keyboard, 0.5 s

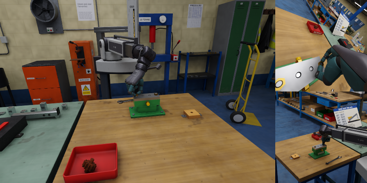R -15 298 713, 1 100 0, -70 0 -72, 0, tips 18 34 104, 19 61 105, 7 32 70, -8 28 64, -17 31 56. Base. Camera 394, -1 36 93, 100 2 0

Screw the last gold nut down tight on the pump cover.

> d2 w1 e55
